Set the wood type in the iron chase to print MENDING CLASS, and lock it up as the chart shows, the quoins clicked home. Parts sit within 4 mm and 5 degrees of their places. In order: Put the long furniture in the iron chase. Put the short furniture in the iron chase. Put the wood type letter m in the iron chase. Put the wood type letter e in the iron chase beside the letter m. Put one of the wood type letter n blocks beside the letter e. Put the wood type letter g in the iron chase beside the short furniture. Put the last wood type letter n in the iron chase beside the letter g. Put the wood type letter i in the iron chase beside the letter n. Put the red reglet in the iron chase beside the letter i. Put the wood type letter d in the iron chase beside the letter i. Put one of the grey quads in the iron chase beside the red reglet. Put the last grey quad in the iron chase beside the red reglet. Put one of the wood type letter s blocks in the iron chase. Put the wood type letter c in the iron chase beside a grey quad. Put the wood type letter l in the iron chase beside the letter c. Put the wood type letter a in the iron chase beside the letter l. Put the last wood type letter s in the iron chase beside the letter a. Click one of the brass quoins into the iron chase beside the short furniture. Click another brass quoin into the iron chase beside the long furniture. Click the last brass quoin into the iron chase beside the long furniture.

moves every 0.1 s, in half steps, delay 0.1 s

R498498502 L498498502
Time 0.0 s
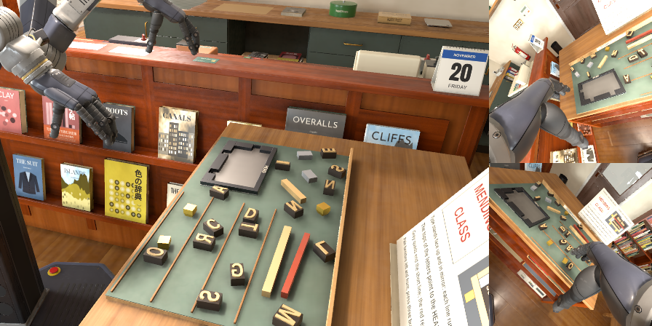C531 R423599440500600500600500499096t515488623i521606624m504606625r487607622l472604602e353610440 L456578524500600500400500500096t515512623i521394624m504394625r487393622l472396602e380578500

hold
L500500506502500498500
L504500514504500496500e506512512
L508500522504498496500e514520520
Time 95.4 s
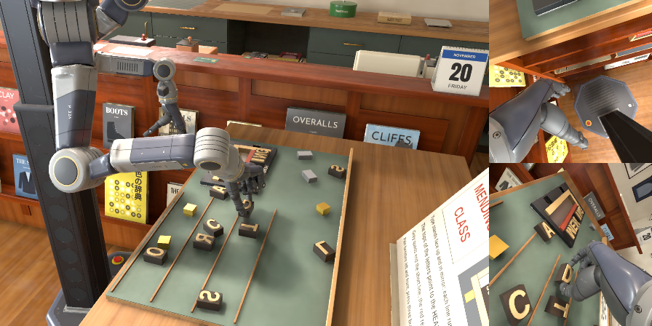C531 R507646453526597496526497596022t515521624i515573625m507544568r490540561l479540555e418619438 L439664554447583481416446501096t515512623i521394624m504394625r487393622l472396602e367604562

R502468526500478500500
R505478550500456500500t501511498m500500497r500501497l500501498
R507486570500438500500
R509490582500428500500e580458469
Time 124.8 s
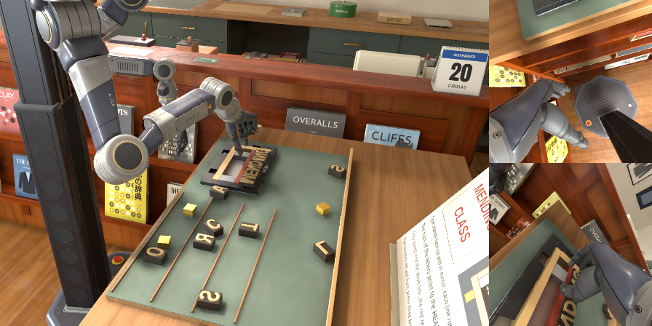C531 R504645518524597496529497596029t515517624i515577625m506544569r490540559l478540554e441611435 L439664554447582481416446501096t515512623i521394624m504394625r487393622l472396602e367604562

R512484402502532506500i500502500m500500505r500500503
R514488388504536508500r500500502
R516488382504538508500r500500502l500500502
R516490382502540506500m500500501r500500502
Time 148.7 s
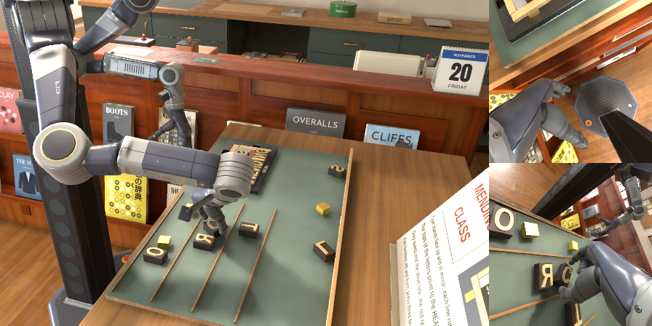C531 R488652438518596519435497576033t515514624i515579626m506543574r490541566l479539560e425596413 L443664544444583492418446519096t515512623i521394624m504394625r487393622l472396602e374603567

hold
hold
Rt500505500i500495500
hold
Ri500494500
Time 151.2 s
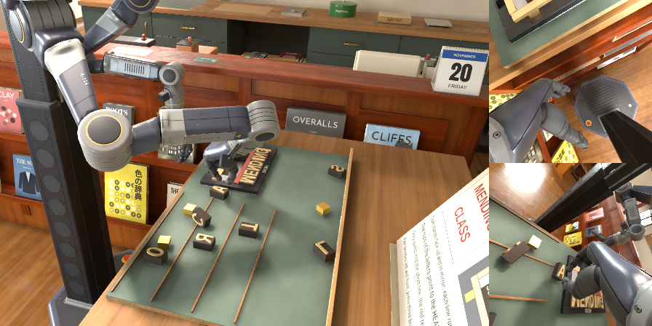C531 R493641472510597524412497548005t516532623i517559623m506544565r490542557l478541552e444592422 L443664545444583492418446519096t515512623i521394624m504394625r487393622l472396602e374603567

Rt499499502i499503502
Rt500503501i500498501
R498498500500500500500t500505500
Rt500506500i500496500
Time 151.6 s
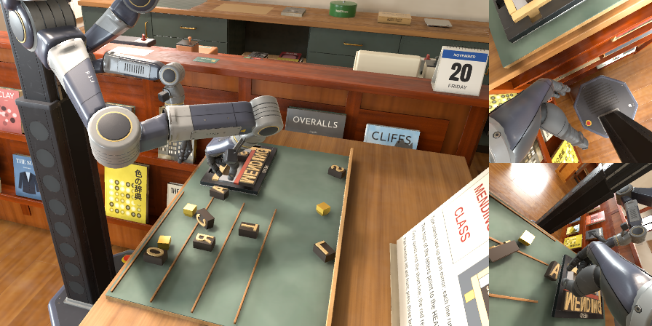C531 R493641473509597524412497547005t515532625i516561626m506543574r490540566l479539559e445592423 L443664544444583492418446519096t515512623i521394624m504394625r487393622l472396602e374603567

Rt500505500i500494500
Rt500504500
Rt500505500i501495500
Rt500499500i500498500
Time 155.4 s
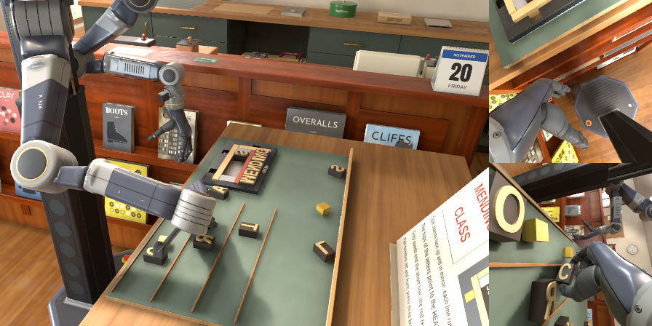C531 R483653444541576550435486574023t515520624i515572625m506543571r490540563l479539557e411607419 L443664544444583492418446519096t515512623i521394624m504394625r487393622l472396602e375603567

R500482502t501512498m500500497
R500458500m500500497r500500497l500500498
R500436500m500500497r500500497l500500498e496486482
R500442502494504504500
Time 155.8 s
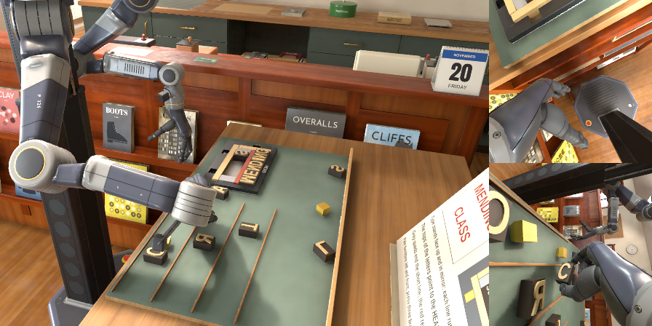C531 R484644444541576550435486574023t515520624i515572625m506543568r491540560l479539554e410605417 L443664544444583492418446519096t515512623i521394624m504394625r487393622l472396602e374603567

R500460504488512512500m500500497r500501497l500501498
R504474504480526526500
R506482506471538540500i502489498m500500497
R508488506469544550500m500501498r499501499l500501499
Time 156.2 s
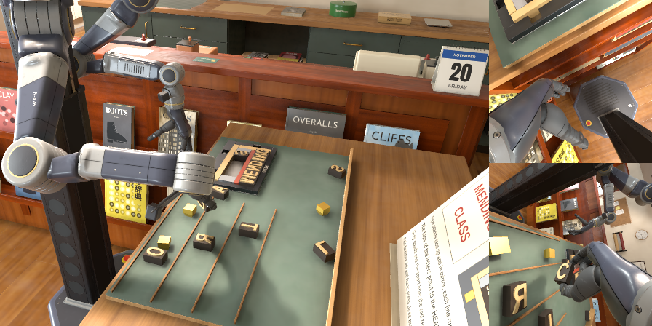C531 R484639444532590531452488587023t515520624i515572625m506544565r491541557l479540552e410603415 L443664544444583492418446519096t515512623i521394624m504394625r487393622l472396602e374603567

R512490506473548556500
R514496504479550560500e544470485
R514500502485552562500m500501499r500501499l500501499
R512504498493550562500
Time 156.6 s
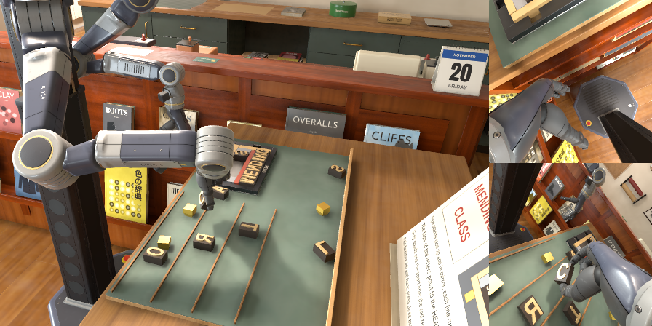C531 R486638443495599509493490599024t515520624i515572625m506545563r490542557l478541551e420597412 L443664544444583492418446519096t515512623i521394624m504394625r487393622l472396602e375603567

R510508498499548560500
R508514498501538546500
R506522500500524528500
R500542500502512514500
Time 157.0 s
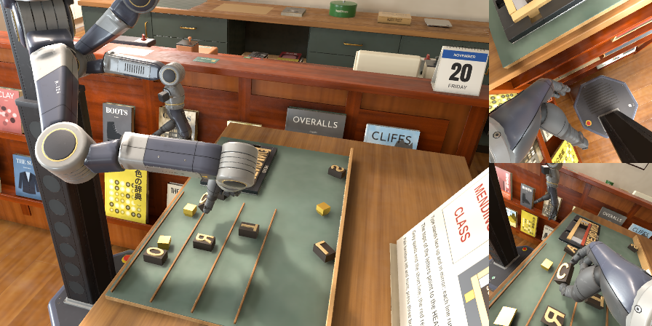C531 R487642443464592515524493597024t515520624i515572625m506545562r490542556l478542551e427595414 L443664544444583492418446519096t515512623i521394624m504394625r487393622l472396602e374603567

R498560502
R498554502e506506510
R498534502
R500516500498500498500
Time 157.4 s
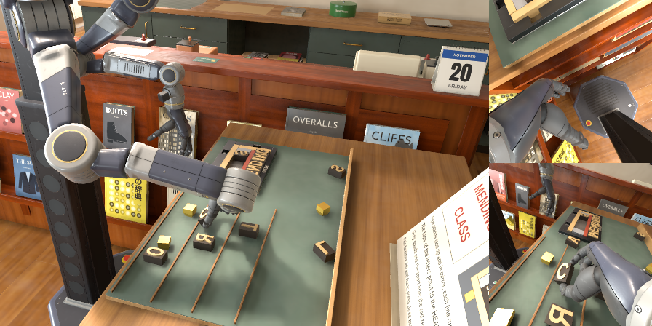C531 R487652443462591517526493596024t515520624i515572625m506545562r490542556l478542551e429597416 L443664544444583492418446519096t515512623i521394624m504394625r487393622l472396602e374603567

R498510502
hold
hold
R500500502t501510498i501490498
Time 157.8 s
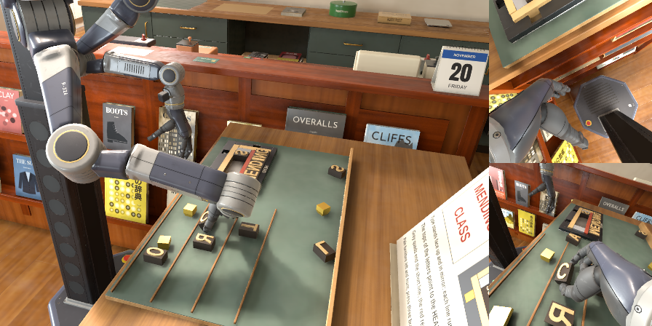C531 R487654443462591516526493596024t515520624i515572625m506545562r490542556l478542551e429597417 L443664544444583492418446519096t515512623i521394624m504394625r487393622l472396602e374603567

R498502502t500504499i500496499
Rt500499500i500501500
R498500502t500498500i500502500
Rt500497500i500503500
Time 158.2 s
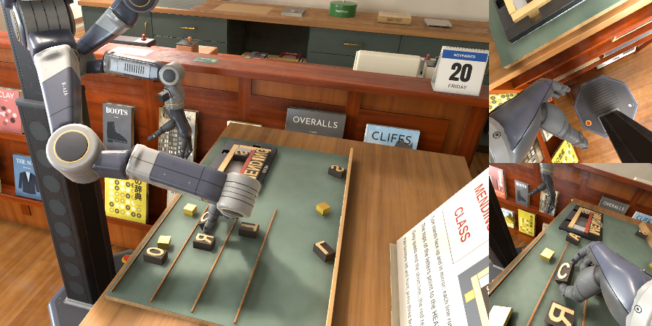C531 R487654443462591516526493596026t515518624i515573625m506545562r490542556l478542551e429598417 L443664544444583492418446519096t515512623i521394624m504394625r487393622l472396602e374603567

Rt500496500i500504500
R498490502
R498478502t500498500i500503500m500499505r500500503l500498504
R498466502m500498507r500499504l500499503
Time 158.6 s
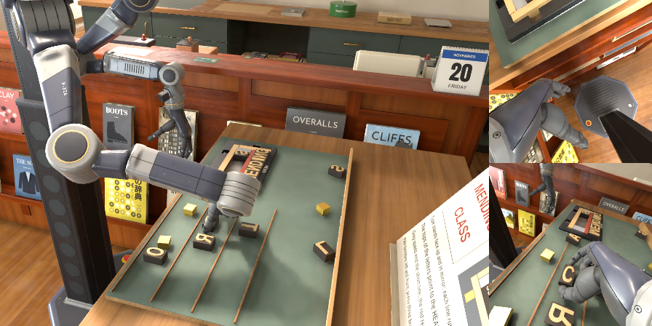C531 R487652443462591516526493596032t515515624i515577625m506545563r490542557l478541551e429597416 L443664544444583492418446519096t515512623i521394624m504394625r487393622l472396602e374603567

R498460502m500499508r500500505l501498506
R498460502494502492500i500501500m500500506r500500504l500500503
R496464502488502486500m500500505r500500504l500500503
R494476504488500482500l500500502
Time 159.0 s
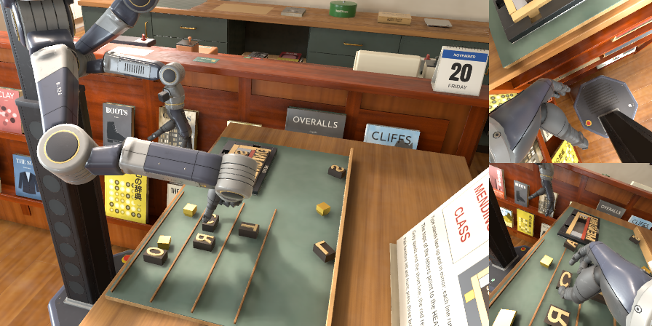C531 R487644443467594512526496596032t515515624i515579625m506544572r490542562l478540557e425597414 L443664544444583492418446519096t515512623i521394624m504394625r487393622l472396602e374603567

R496488504488500482500r500500502
R498496504492500490500r500500502e484500492
Rr500499501l501500501
Rr500499501
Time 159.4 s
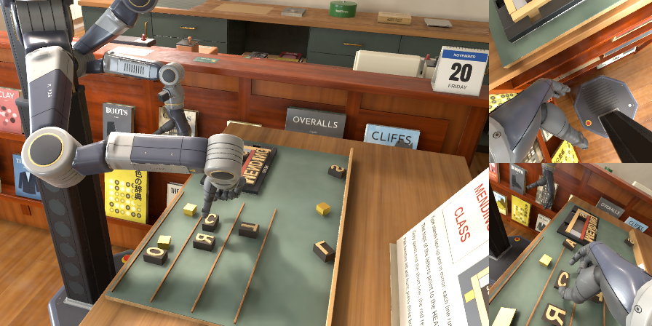C531 R487643443475597507526500597032t515514624i515579625m506543574r490541565l478540558e421597413 L443664544444583492418446519096t515512623i521394624m504394625r487393622l472396602e374603567

Rr500499501
R498498502500500496500l500499501
R492500502494498472500
R486504502489498446500
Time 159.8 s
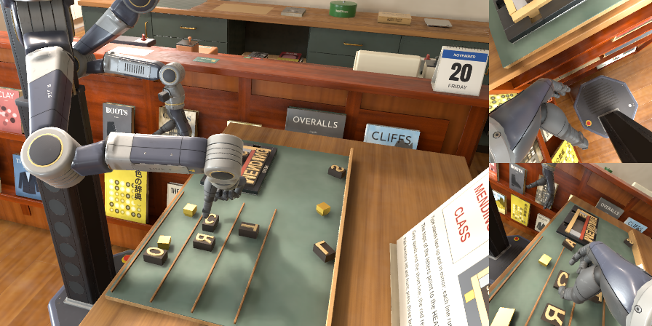C531 R487643443484599505525500597032t515514624i515579625m506543574r490540566l479539559e417599413 L443664544444582492418446519096t515512623i521394624m504394625r487393622l472396602e374603567

R484516502487496434500
R486526504487496436500e397558558
R494518504493498462500
R500504502498500488500
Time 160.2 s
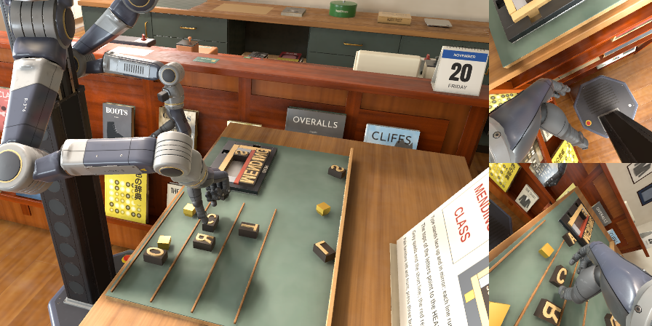C531 R486647443525597497523497597032t515514624i515579625m506543574r490540566l479539560e397610423 L443664544444583492418446519096t515512623i521394624m504394625r487393622l472396602e374603567

hold
hold
hold
hold
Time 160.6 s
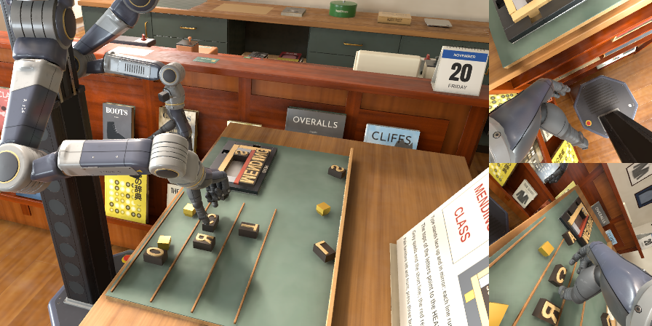C531 R487647443525597496523498597032t515514624i515579625m506543574r490540566l479539560e397611423 L443664544444582492418446519096t515512623i521394624m504394625r487393622l472396602e375603567

R496498502
hold
hold
hold
R496512502500500498500
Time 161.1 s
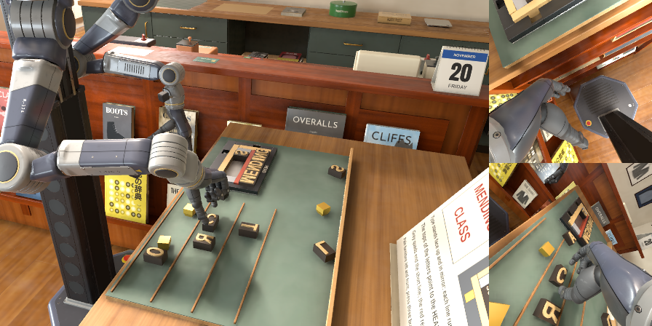C531 R486647443525597496523498597032t515514624i515579625m506543574r490540566l479539560e396611423 L443664544444583492418446519096t515512623i521394624m504394625r487393622l472396602e375603567

R496522502
R498522502
R498516502
R498508502500502500500
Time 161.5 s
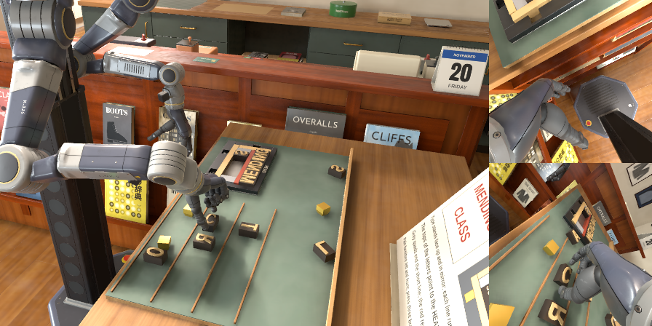C531 R486652443526597497523497597032t515514624i515579625m506543574r490540566l479539560e395612425 L443664544444583492418446519096t515512623i521394624m504394625r487393622l472396602e375603567

hold
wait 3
R500500502
hold
R500498502
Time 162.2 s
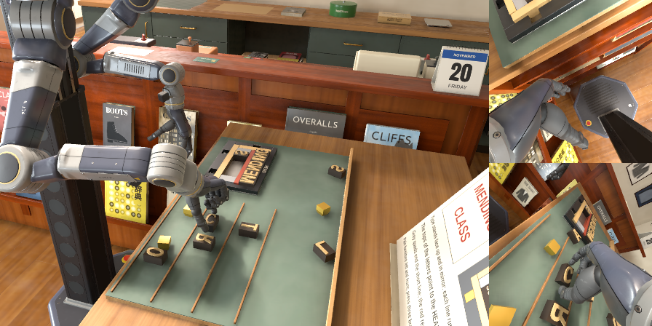C531 R486652443526597496523497597032t515514624i515579625m506543574r490540566l479539560e395612426 L443664544444583492418446519096t515512623i521394624m504394625r487393622l472396602e375603567

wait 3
Rt500505500i500495500
hold
hold
Rt500504500i500496500
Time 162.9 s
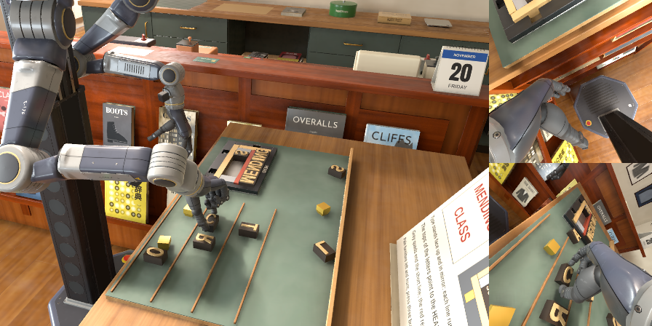C531 R486652443526597496523497597026t515518624i515575625m506543574r490540566l479539560e395612425 L443664544444583492418446519096t515512623i521394624m504394625r487393622l472396602e375603567

Ri500496500
Rt500500501i500499500
Rt500504499i500495499m500500499r500500499l500500499
Rt501509498i501491498m500500497r500500497l501500497
Rt501511498i501489498
Rm500500497r500500497l501501497
